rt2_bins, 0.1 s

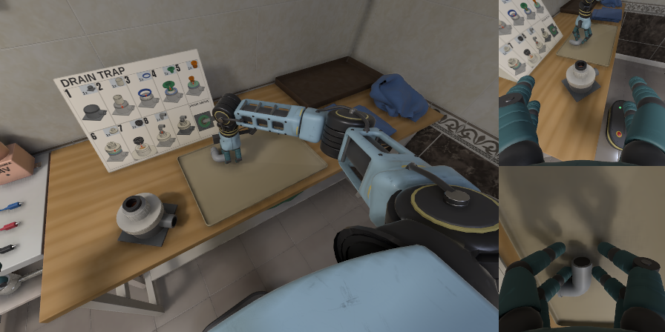R 575 -241 826, 13 -2 -99, -96 23 -13, 38, tips 19 -27 131, 19 27 131, -19 21 132, -19 -21 132. L 431 272 1048, 23 -85 -47, -96 -26 0, 112, tips 19 66 131, 19 -66 131, -19 -66 131, -19 66 131. Base. Head -32 52. Camera 118 -39 1388, 53 -33 -79, -53 -85 0

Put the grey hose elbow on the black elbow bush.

0 128 128 128 128 128 128 166 128 128 128 128 128 128 128 126 128 128 130 128 128 128 128 128 128 128 0 128 128 128 128 128 128 128 128 128 128 128 128 128 128 128 128 128
